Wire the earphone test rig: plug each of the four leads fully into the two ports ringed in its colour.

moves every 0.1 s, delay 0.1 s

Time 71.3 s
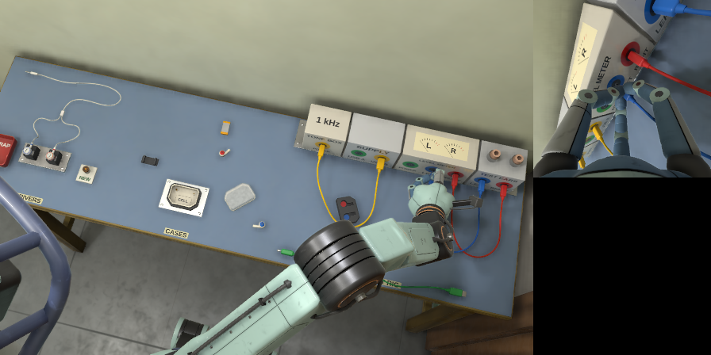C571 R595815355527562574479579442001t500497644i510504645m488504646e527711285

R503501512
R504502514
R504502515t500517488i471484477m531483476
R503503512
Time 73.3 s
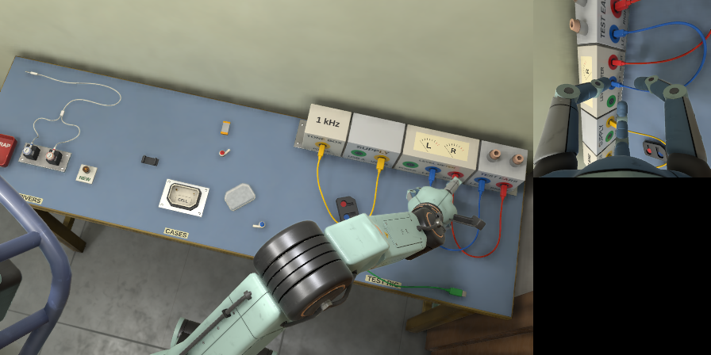C571 R594801339544574550444566451040t500473647i524514646m476514646e512692280

R499501471496518503500
R499503471497519502500
R499503471497519501500
R498504471496519500500
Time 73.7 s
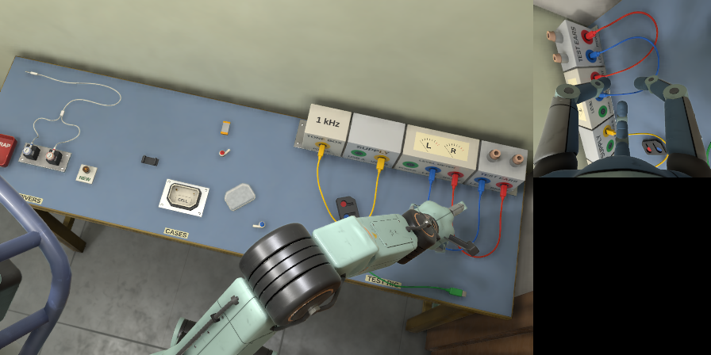C571 R594801327550579535430561463040t500473647i524514646m476514646e508689278

R498505470497519499500
R499506470498519498500
R500508470498518497500
R501509471498518496500
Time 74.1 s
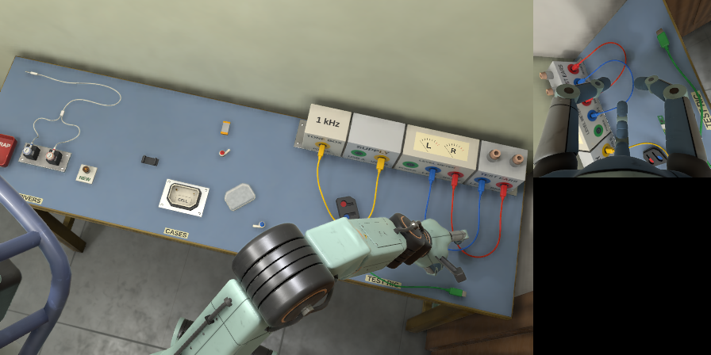C571 R594803312559580514422560484040t500473647i524514646m476514646e506687277

R502513471498519495500
R503518474499518495500
R505524481499516494500
R506528489499514493500
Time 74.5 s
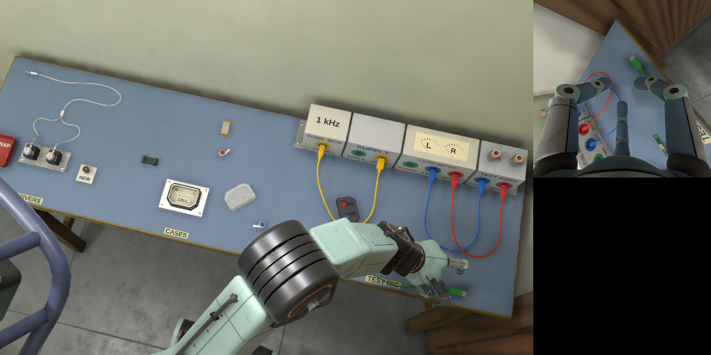C571 R595808299565576495424565504040t500473647i524514646m476514646e508690280

R506525496500510494500
R505520499500506496500
R503511499
hold
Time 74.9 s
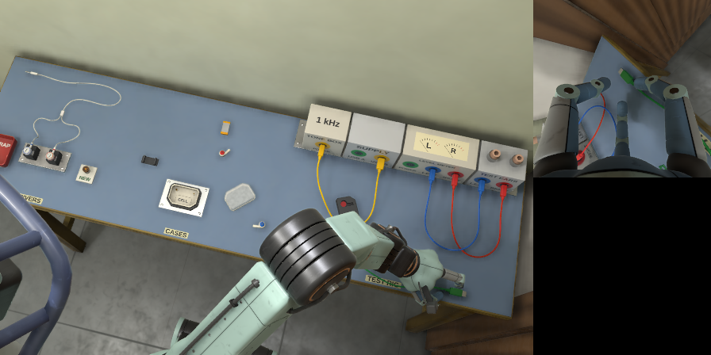C571 R597819296569570484431571515040t500473647i524514646m476514646e515699286

hold
hold
R505504499500501500500t500505500i496498500m504498500
R510508497
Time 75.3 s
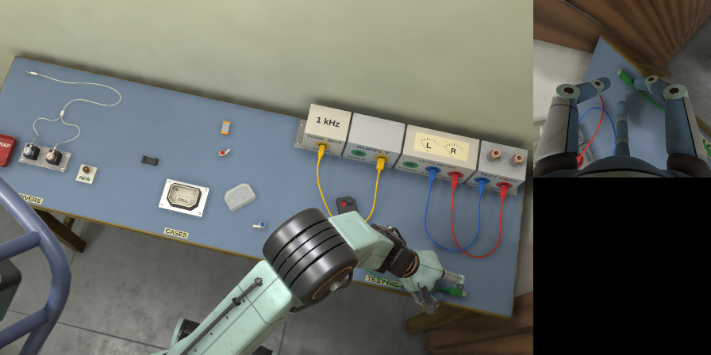C571 R598820295570570484432571515040t500473647i524514646m476514646e516700286

R513510496500500501500t500505500i496498500m504498500
R513510496501500501500t500505500i496498500m504497500
R510510497t500505500i496498500m504497500
R506509499t500505500i496498500m504497500
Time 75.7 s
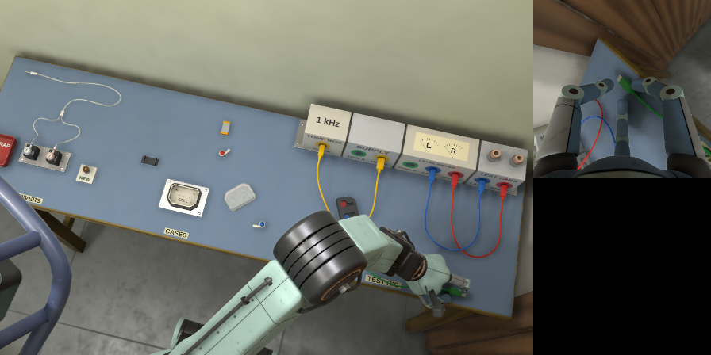C571 R602823294569571483431571516031t500478647i521512646m479512646e520704286

R503507500t500505500i496497500m504498500
R502504500t500505500i496497500m504498500
R501503500t500505500i496498500m504498500
Rt500505500i496499500m504498500
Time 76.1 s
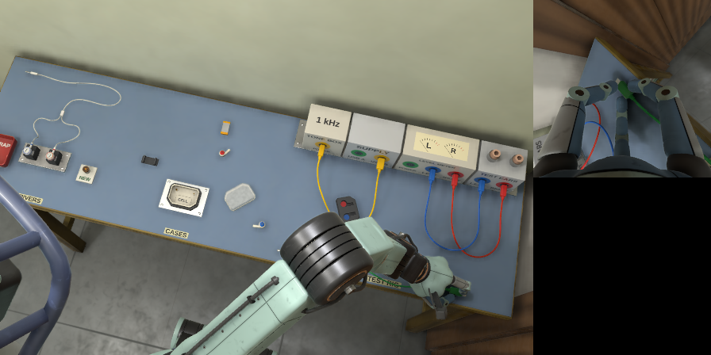C571 R604827294569571484431571517018t500485647i516508646m484508646e522706287

R500503500t500505500i500502500m500501500
Rt500505500
Rt500505500
Rt500502499i499502500m501502500
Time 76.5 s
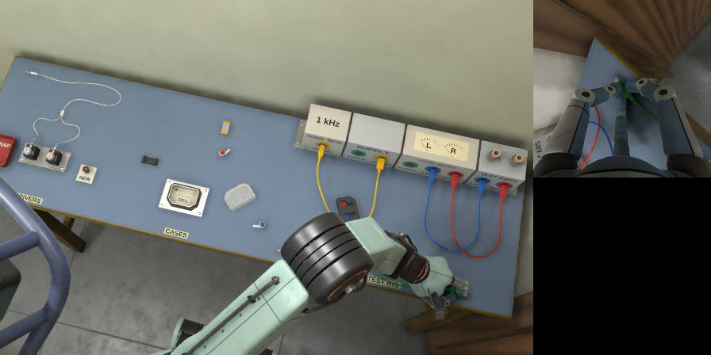C571 R604827294569571484431571517011t500491647i515506646m485506646e522707287

Rt500504497i494499498m507499498
Rt500508494i488495494m513495494
Rt500512493i482492491m518492490
R500499499t500510494i483493491
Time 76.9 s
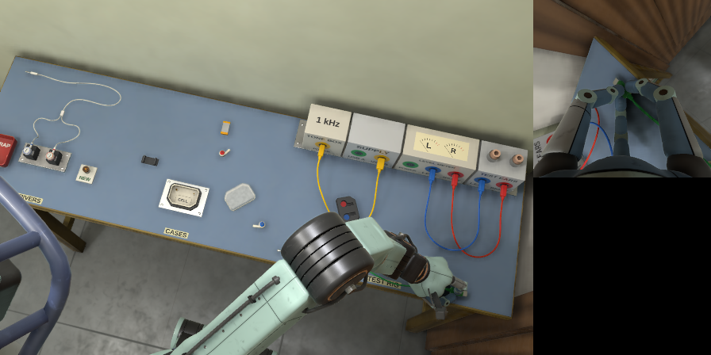C571 R604827294569571484431571517006t500496644i514505645m486505645e522707287

R500494500t500508495
R498484504500498501500t500507496m517494491
R495474508500495502500i483494491m518494490
R491464515501490503500
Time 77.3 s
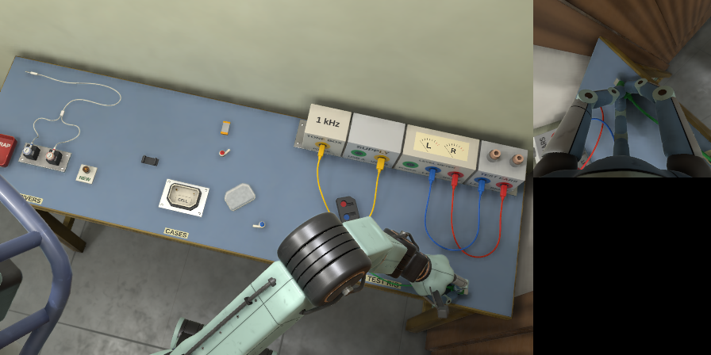C571 R604823295568571485430570515004t500497644i513505645m487504645e521704286

R488459520501487504500
R486458524501485504500
R484459527502483504500
R484461527502482503500
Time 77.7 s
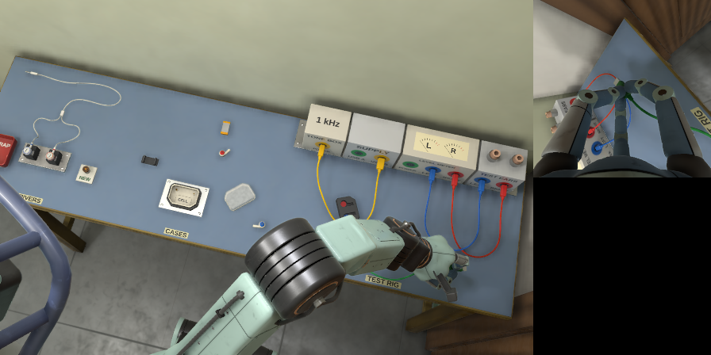C571 R598805305566575501425566501004t500497644i513505645m487504645e510691280

R484463527502482502500t500506497
R484465527503482500500
R484467527503482499500
R483469526503482498500i482495490
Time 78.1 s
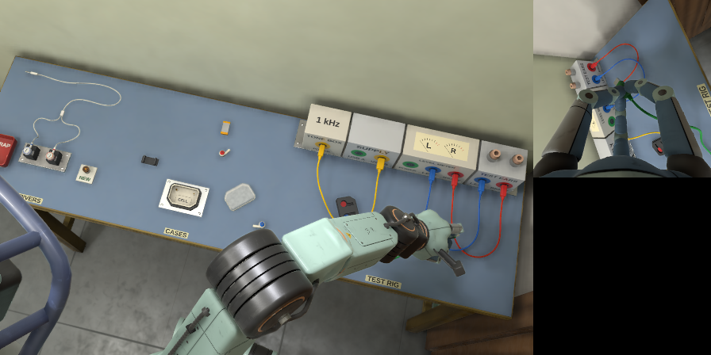C571 R591789317562575521427566483004t500497644i513505645m487504645e498682274

R483472526503482498500m519495490
R481475527503482497500
R479480527503482497500
R476486528503482497500t500505497
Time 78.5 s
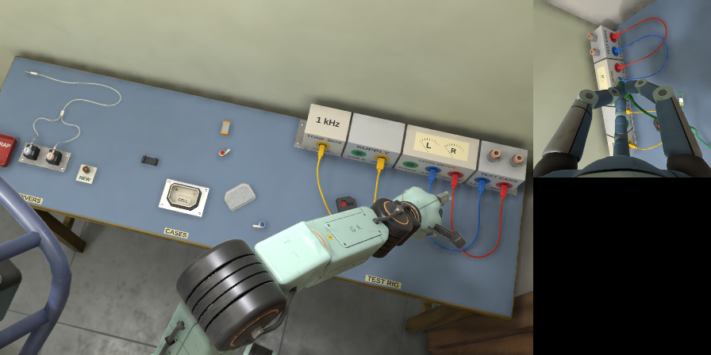C571 R584778328558572538434569469004t500497644i513505645m487505645e490677270

R474493528503482497500
R471503526501482498500
R470513524500481499500i481495490
R469523523500481500500
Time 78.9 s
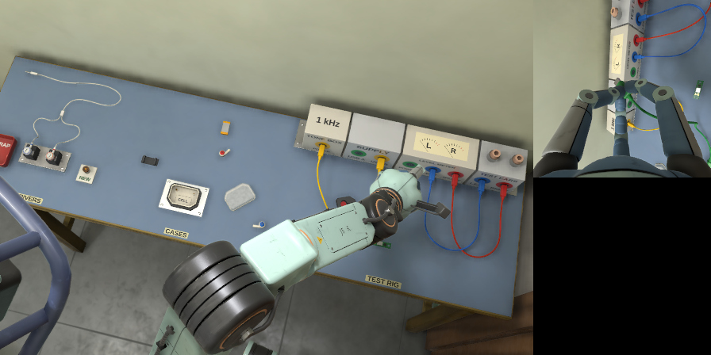C571 R570775342546568556450573453004t500497644i513505645m487505645e487675269

R470531520500482500500
R473538517500482500500
R477544513500484500500m520495489
R481548511501485499500
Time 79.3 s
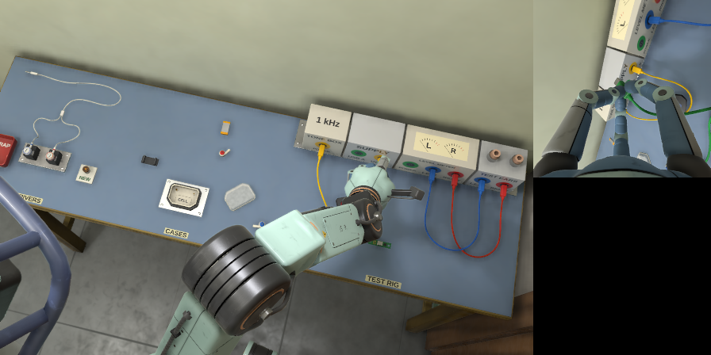C571 R557789351530568567464573442004t500497644i513505645m487505645e492679274

R485549510501486498500
R490544512502488497500t500504497
R494538516503490496500
R499527516502492496500t500504498
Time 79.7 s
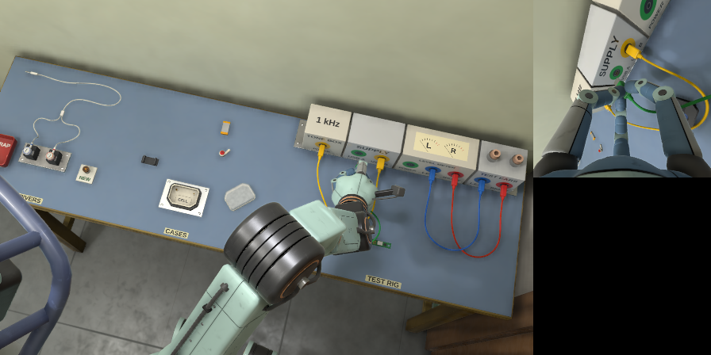C571 R551809356520566573479575438004t500497644i513505645m487505645e503690285

R502518514502495497500i480496489
R502509508
R500502502501499499500
hold
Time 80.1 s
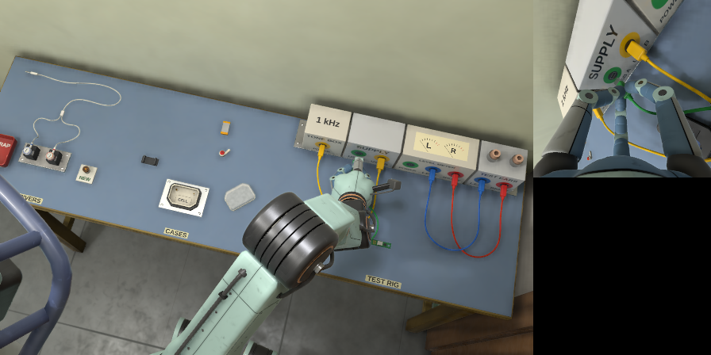C571 R552816361517563576486578439004t500497644i513505645m487505645e509698291

Rm520496489
R501500501t500503498
R501500502500501500500
R502500503
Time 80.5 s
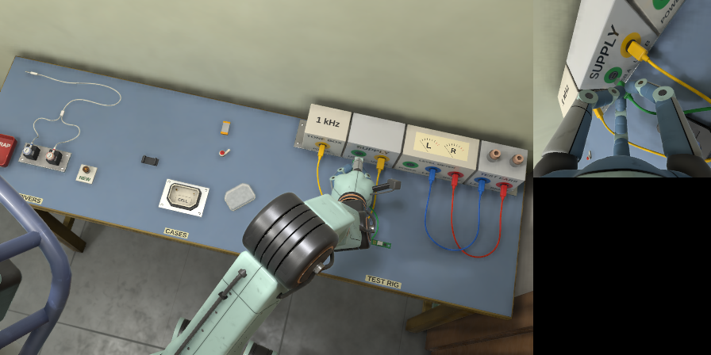C571 R552816361517563576486578439005t500497644i513505645m487505645e509698291

R502500504
R502500505
R502500506t500503499
R502500507
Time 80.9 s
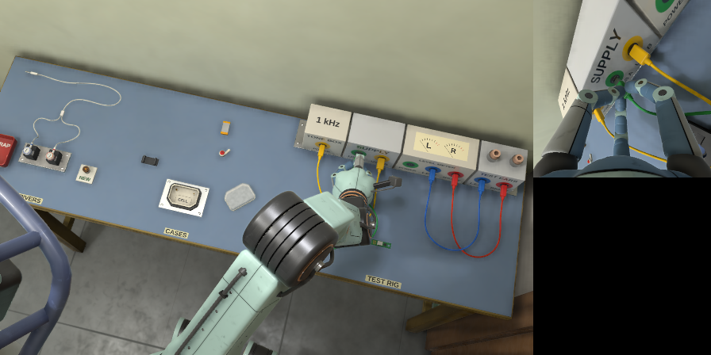C571 R552816363518563576486578439005t500497644i513505645m487505645e509699292

R502500508
R502500510t500502499
R502501512
R503501514
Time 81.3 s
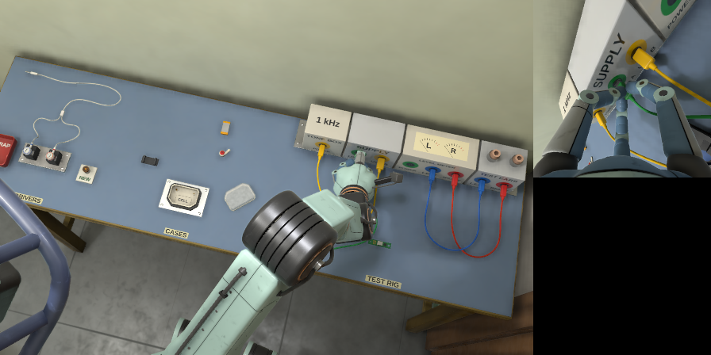C571 R553816365518563575486578438004t500499643i513508645m487507645e509700293

Rt500506496i484490491m516490491
R501502509
hold
Rt500505497
R501502508t500504498i488493494m513493494
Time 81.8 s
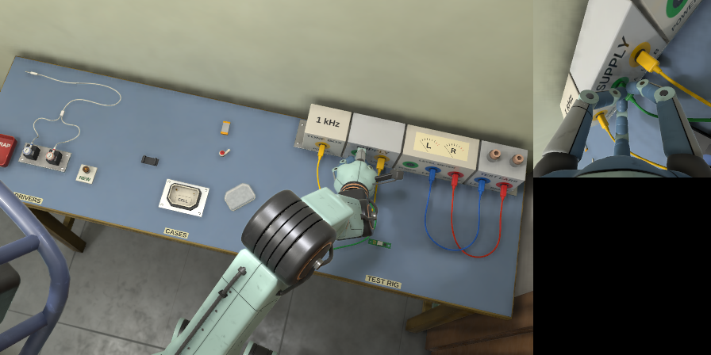C571 R553815367518563575486577438004t500500642i513508645m487507645e509700293

R501501504t500501499i496497498m505497498
R500500500t500499500i501500500m499500500
R499499499t500497500i502502500m497502500
R499498499t500495500i504503500m496503500
R499491496501497498500t500478503i515509501m484510501
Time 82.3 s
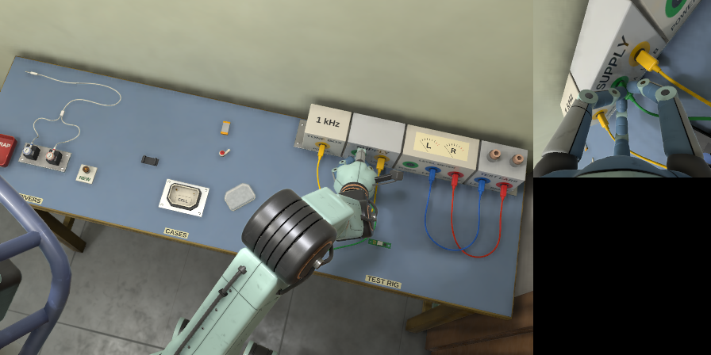C571 R553815366518563576486578439008t500499642i515508645m485508645e508699293

R499482492502493496500t500472504i520512501
R498478488502489495500t500476503i513508501m490506501
R497477485502486493500t500487501i503502500
R495479481501484493500t500494500
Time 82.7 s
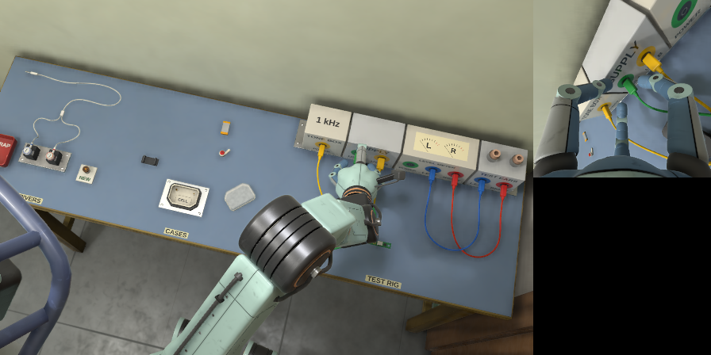C571 R552808363514560578496579439049t500473646i531518646m471516646e508695288

R493482477500482494500i497498500
R492486474500482495500
R491490472499482496500
R490494472498482496500
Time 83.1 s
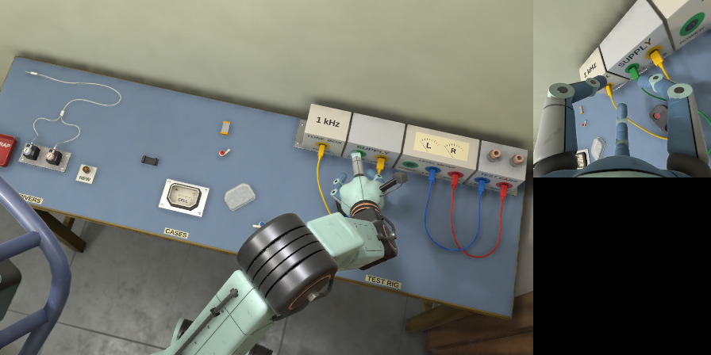C571 R549800353499559581519579442051t500467646i529517646m471517647e507690281

R489496472498481497500
R489497472498481498500
R490497472497482498500
R491498474497482498500
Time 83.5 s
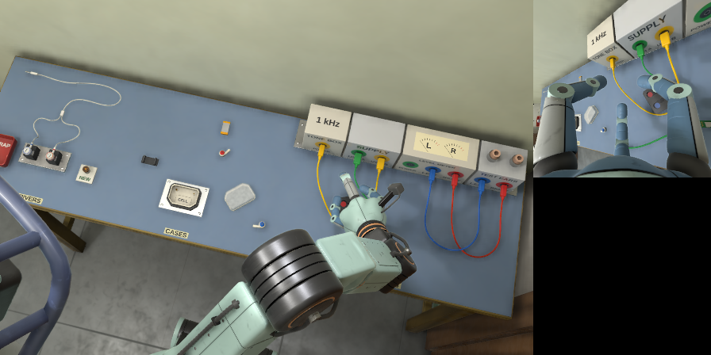C571 R544798341481561577538576448051t500467646i529517646m471517647e509688275

R491499476497481498500
R491500476496481499500
R490501477495482499500
R490502478495482500500
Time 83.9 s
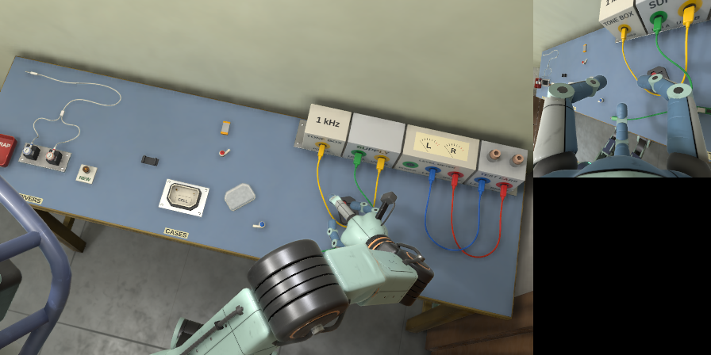C571 R539797329463566566554573457051t500467646i529517646m471517647e510688272

R491503480496482501500
R492506482495482501500
R491508484495482501500
R492510488495482502500
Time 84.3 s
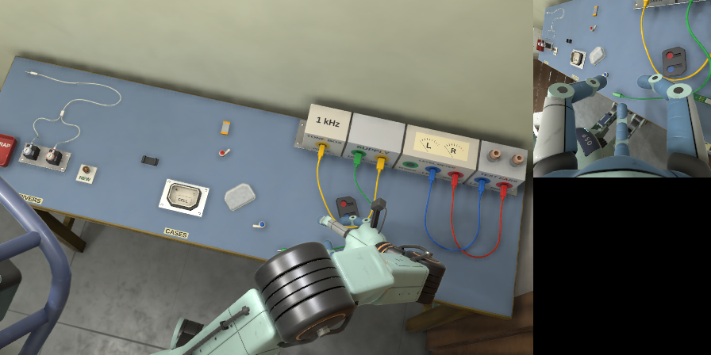C571 R534799320447570549564570469051t500467646i529517646m471517647e513689272

R493513491495482502500
R494515496495483502500
R495516499495483502500
R495515501495484501500
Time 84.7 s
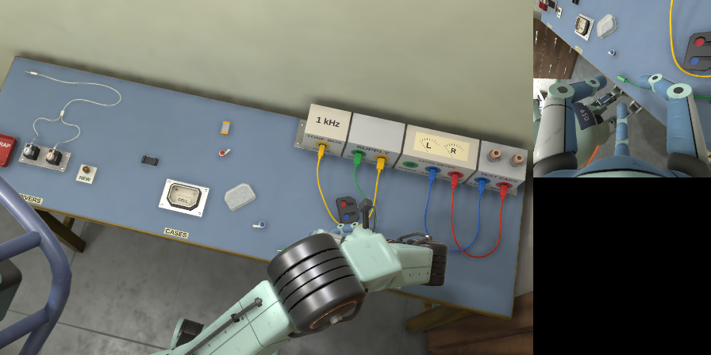C571 R531804315435571528569570481051t500467646i529517646m471517647e517695277

R496514502496485501500
R497512502497490501500
R497510501498494501500
R498506500499497501500
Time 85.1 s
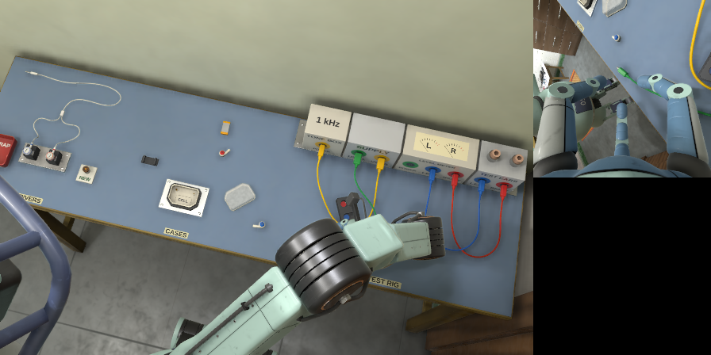C571 R529810315430571509570571492051t500467646i529517646m471517647e520702283

hold
hold
hold
R491507499500505499500t500504500i496498500m504498500
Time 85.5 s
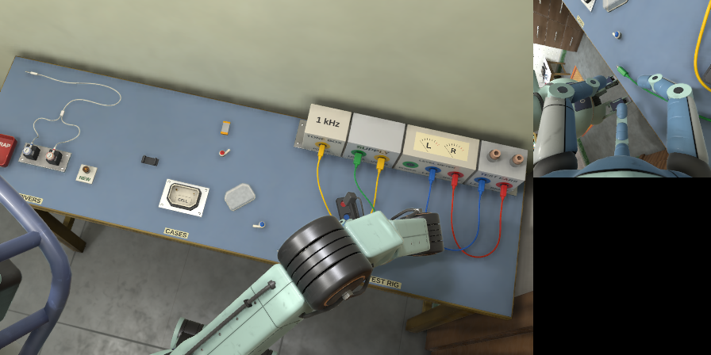C571 R528812315429570507570571493051t500467646i529517646m471517647e521703284

R483514497500510499500
R481516497501508499500t500504501i496498500m504498500
R484515498t500504501i496498500m504498500
R486513500500500500500t500504500i496497500m504497500
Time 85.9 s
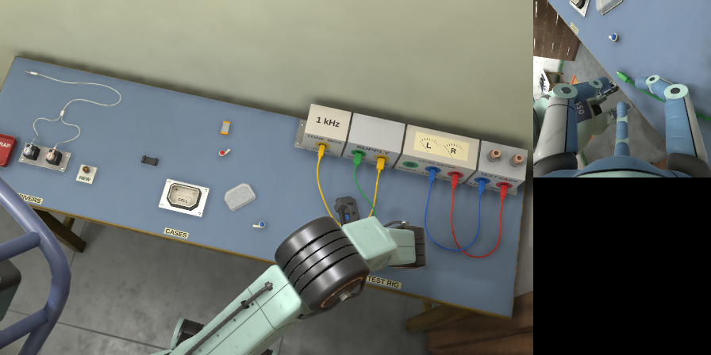C571 R522818314431571514570571487042t500471646i525515646m475515647e520702284

R486511502t500505500m504497500
R487510503t500505500i496497500m504497500
R487510502t500505500i496498500m504498500
R490510502t500505500i496498500m505498500
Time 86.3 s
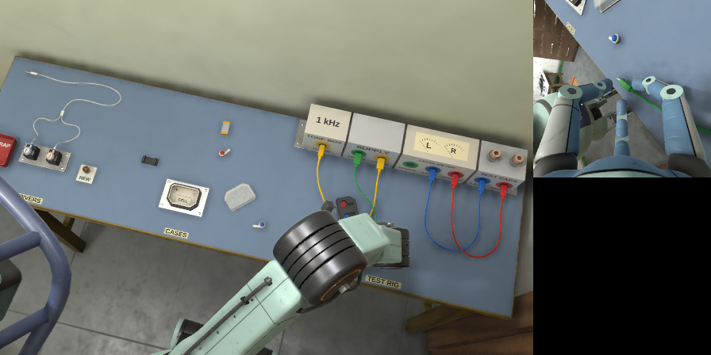C571 R516823315431571514570571487031t500477647i521512646m479512647e519703286

R493509501t500505500i496498500m505498500
R497507500t500505500i496498500m504498500
R499505500t500505500i496498500m504497500
Rt500505500i496499500m504498500
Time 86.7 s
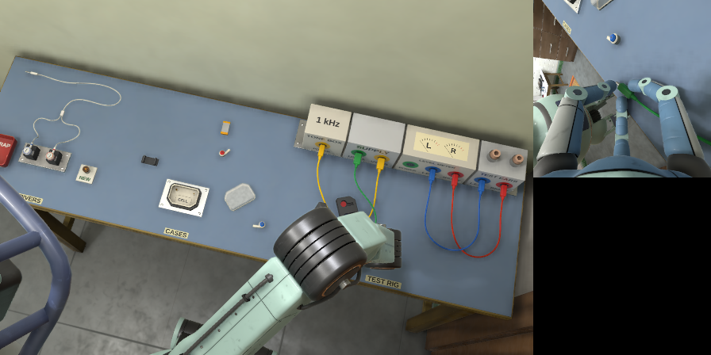C571 R514826315431571514570571487021t500482647i517509646m484509646e519705288

R499503501t500505500i496500501m504499501
Rt500505500i496500501m505500501
R499503500t500505500i496500501m505500501
Rt500505500i501503501m501503500
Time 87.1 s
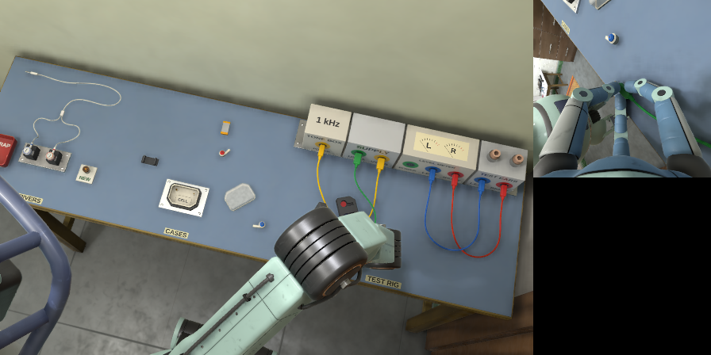C571 R514826315431571514570571487009t500489647i513505646m488504647e520705288

Rt500501499i498502499m503502499
Rt500510494i486496493m514495492
R499502500t500518488i475489484m525489483
Rt500524484i469485477m531485476
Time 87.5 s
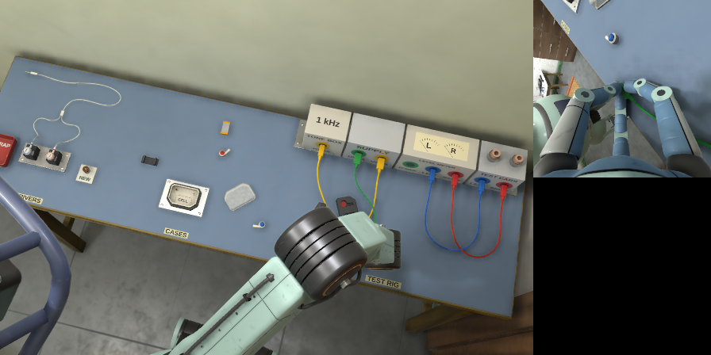C571 R514827315431571514569571487006t500491646i512504645m489503646e520706288

R500498500
R501495501t500522486i471487478
R500487503501503498500t500520487m531487476
R500478506502506497500i471487478
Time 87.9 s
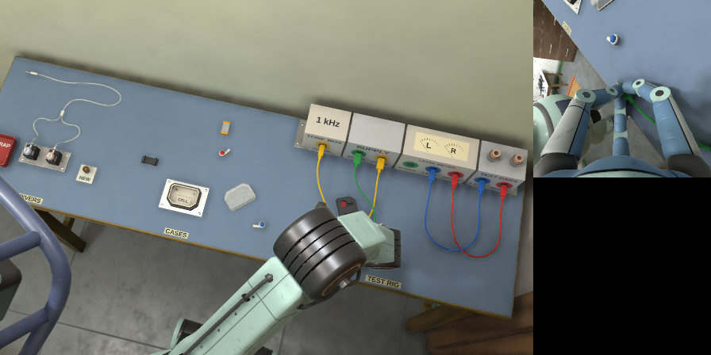C571 R514825315431571514570570486003t500494644i511503645m489502645e519705288

R501470508503511496500
R502467508504515495500
R505467507504517495500
R509468506504518496500
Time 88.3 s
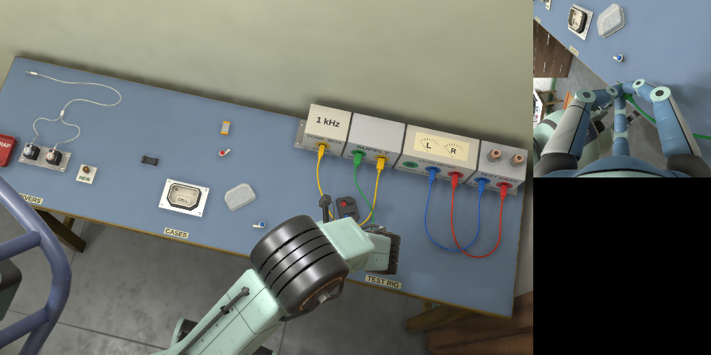C571 R514812319440574530571566477002t500494644i511503645m490502645e511694282

R511469506504518496500t500518488i470487478
R513471505504517496500
R516473506505517496500
R520475506505517496500
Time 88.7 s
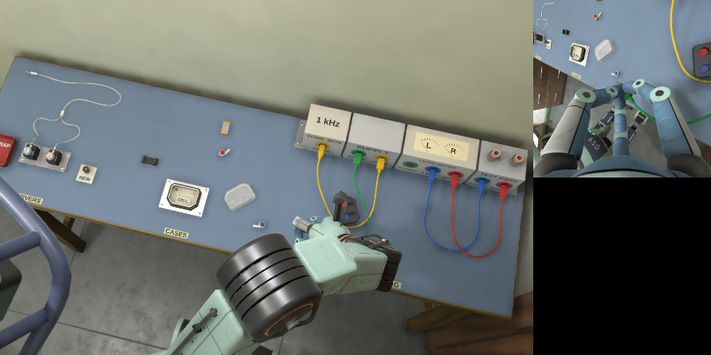C571 R520799322456575548567564462002t500494644i511503645m490502645e501683273

R524479507505517497500i469488477m532488476
R528482508505518498500
R530487509504518499500
R532490509504518499500
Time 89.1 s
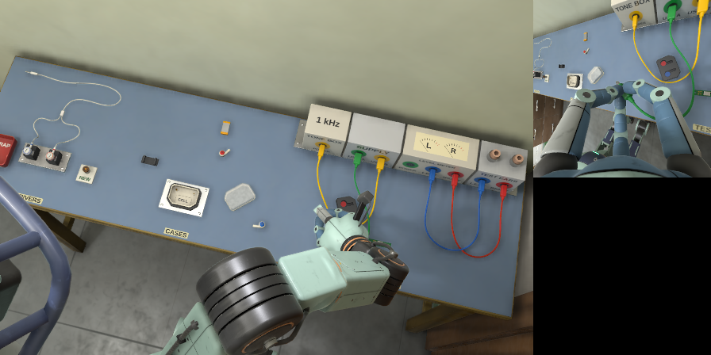C571 R532790326473573563558564450002t500495644i511504645m490503646e495678268

R535493510504518500500
R536497511505518501500
R538501512505518502500t500517489m533488475
R538505513504517503500
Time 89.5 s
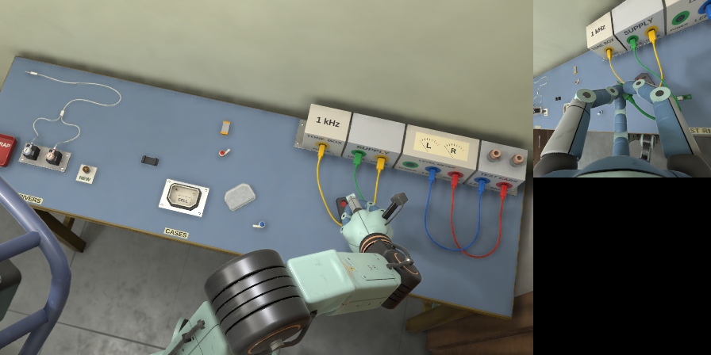C571 R546788330489569572544568441002t500495644i511504645m490503646e498679267

R538510515504517504500
R536516517504518505500
R533523517503517506500
R531528518503517507500i468488476m533488474
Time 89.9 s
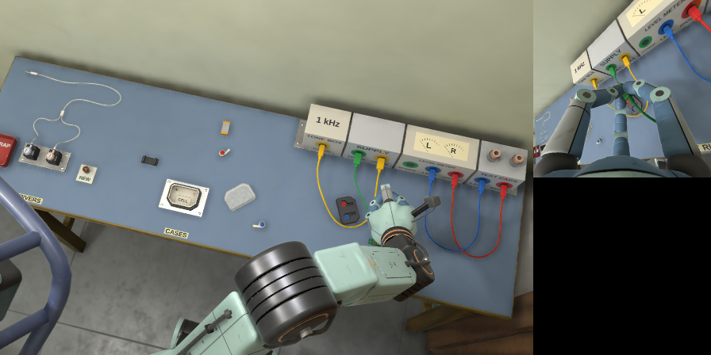C571 R565793338506564576520574436002t500495644i511504645m490503646e506685271

R528531520503517508500
R526533522503516508500
R521532522503515507500
R516530523503513506500
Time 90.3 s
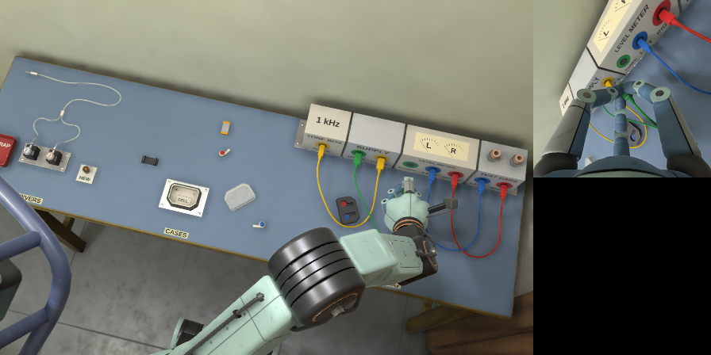C571 R577806347516562577496578437002t500495644i511504645m490503646e517696278

R510524521502509505500t500516490
R504518517501505503500
R501509509
hold
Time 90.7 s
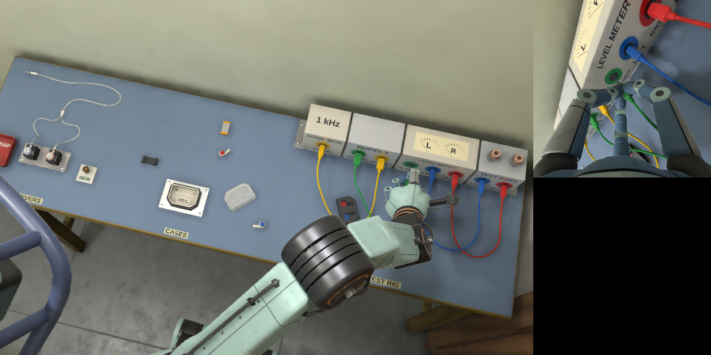C571 R581815354521562576483579441002t500495644i511504645m490503646e522705285

Rt500515490i468488475m534489473
hold
hold
R500501501i468489476m533489475
R501501503501500500500
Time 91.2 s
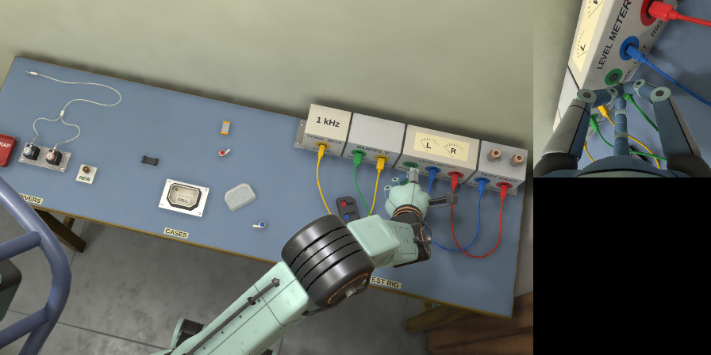C571 R581815355521562576484579441002t500495644i511504645m490503646e522706286

R501501505
R501501505
R502501506t500514491m534489474
R502500507
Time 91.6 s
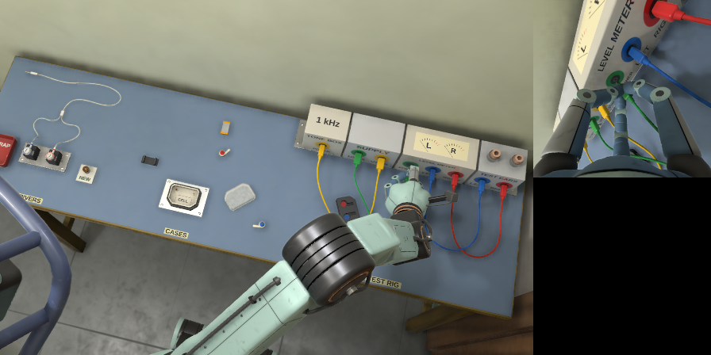C571 R582816356521561576484579441002t500495644i511504645m490503646e522707286

R502500508
R502500510
R503500514t500513492m534489474
R504501516
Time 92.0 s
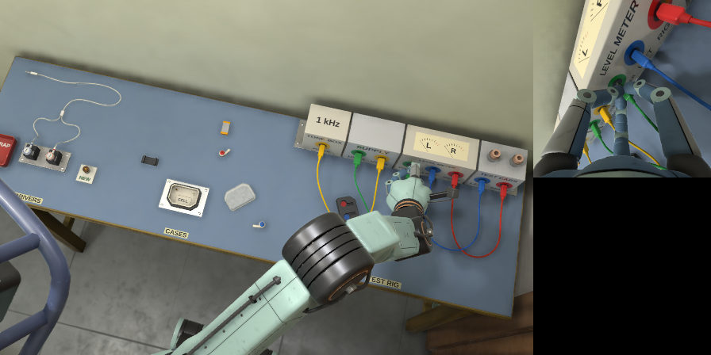C571 R582816358521561576483579441002t500496644i511505645m490504646e522708287

R503502515t500517488i471484478m530484476
hold
hold
R501502505t500511493i480489487m521489486
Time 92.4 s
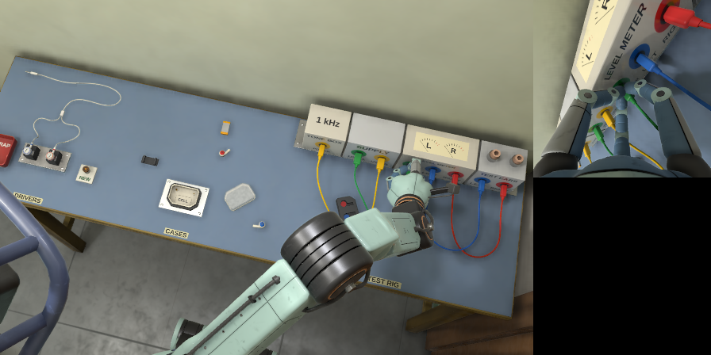C571 R583815360521561576483579441001t500497643i511506645m490505646e522709288

R500501500t500502499i495497498m506497498
R499500499t500498500i501501500m499501500
R499497499t500497500i502502500m497502500
R499488496501499500500t500492500i504504500m495504500
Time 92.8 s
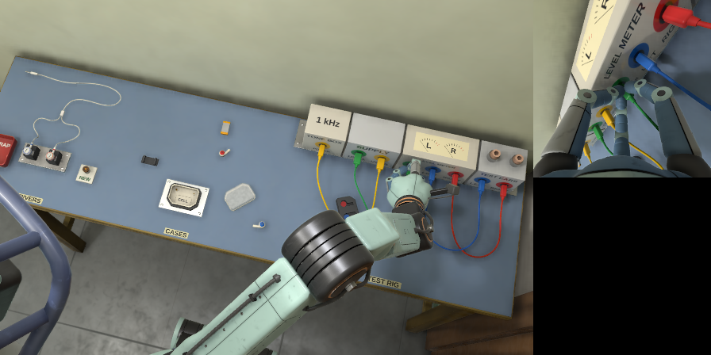C571 R583815360521561576483579441004t500496644i513506646m489505646e522708288

R498476491t500480503i514509500m486509500
R496466484t500481503i513508500m488508500
R496459479501499500500t500486502i507505500m492505500
R496458475
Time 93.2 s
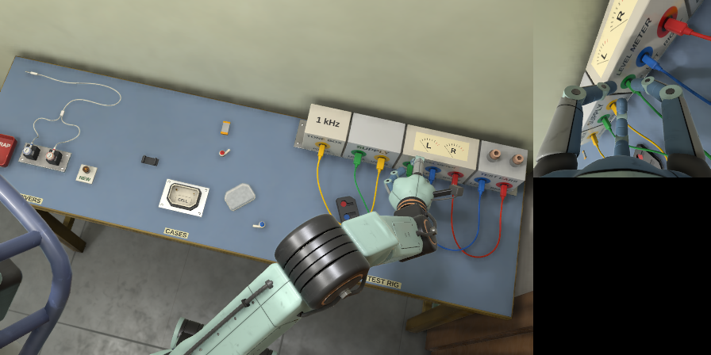C571 R582806356521560577484580442032t500479646i523513646m479512646e519701284

R495460473t500497500
R495464474499500501500
R496469476
R497476482499501500500
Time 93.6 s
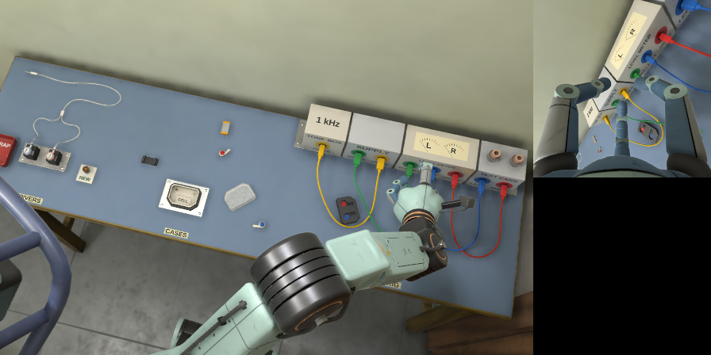C571 R579788345520560577484580442039t500473646i525514646m476514646e510688274

R498483487
R499491493
R500498498
hold
